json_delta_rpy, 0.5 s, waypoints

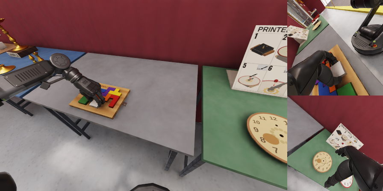R 366 -344 1093, 0 0 -100, 100 0 0, 96, tips 15 -12 123, 21 106 124, 4 106 125, -13 107 122, -28 104 102. L 459 392 792, 1 1 -100, 8 100 1, 44, tips 15 -14 124, 25 -74 126, 6 -73 126, -10 -43 56, -22 -41 51. Base. Head 17 33. Camera 203 27 1200, 64 25 -73, 29 -95 -7

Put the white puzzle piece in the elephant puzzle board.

{"right": {"position": {"x": -0.1, "y": 0.0, "z": 0.0}, "rotation": {"roll": 0.1, "pitch": 0.0, "yaw": 0.0}}, "left": {"position": {"x": -0.1, "y": -0.1, "z": 0.2}, "grip": 0.54, "thumb": {"thumb_x": 0.0, "thumb_y": 3.7, "thumb_z": 0.1}, "index": {"index_x": -1.0, "index_y": -4.6, "index_z": 0.1}, "middle": {"middle_x": 0.0, "middle_y": -3.7, "middle_z": 0.3}, "ring": {"ring_x": -0.2, "ring_y": 0.5, "ring_z": -0.1}, "little": {"little_x": 0.7, "little_y": 0.8, "little_z": 0.5}}, "base": {"forward": 0.0, "left": 0.1, "turn_left": 0.0}}
